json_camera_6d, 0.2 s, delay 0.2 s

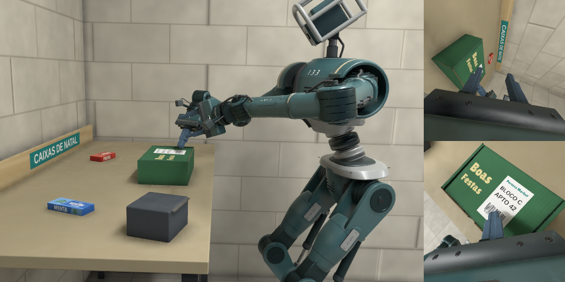R -116 12 1461, -36 88 -32, -79 -11 60, 0. L -79 -48 1225, -80 23 55, -28 -96 -1, 50. Base. Camera 388, 2 -98 -18
{"right": {"position": [-0.116, 0.012, 1.461], "rotation": [-0.490, -0.470, -0.734, -0.793, -0.108, 0.599], "gripper": 0.000}, "left": {"position": [-0.079, -0.048, 1.225], "rotation": [-0.527, 0.164, -0.834, -0.282, -0.959, -0.010], "gripper": 0.050}, "base": [0.000, 0.000, 0.000]}

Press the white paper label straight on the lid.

{"right": {"position": [-0.082, -0.045, 1.518], "rotation": [-0.492, -0.469, -0.733, -0.792, -0.107, 0.601], "gripper": 0.040}, "left": {"position": [-0.078, -0.048, 1.225], "rotation": [-0.527, 0.163, -0.834, -0.282, -0.959, -0.010], "gripper": 0.050}, "base": [0.000, 0.000, 0.000]}
